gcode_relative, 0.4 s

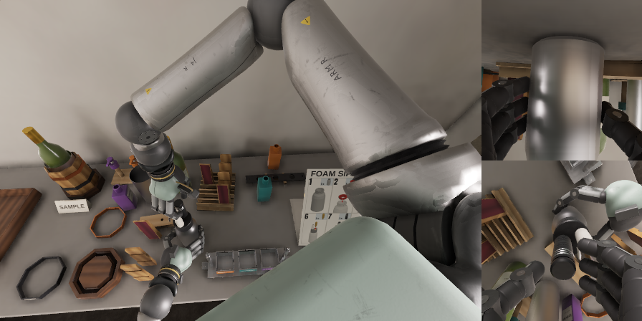R 467 -28 241, 0 0 -100, -57 82 0, 36, tips 0 -28 145, 23 25 147, 0 26 147, -23 25 146. L 448 -18 66, 73 -56 -40, 61 79 1, 67, tips 0 45 145, 23 -39 146, 0 -39 146, -23 -37 146. Base. Head -30 50. Camera 121 -38 784, 55 -32 -77, -50 -87 0

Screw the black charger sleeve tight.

T1 G91 G1 X0.3 Y0.7 Z1.6 A0.1 B0.2 C47.0 S36.1
T2 G91 G1 X0.0 Y0.0 Z0.0 A0.0 B0.0 C0.0 S51.9
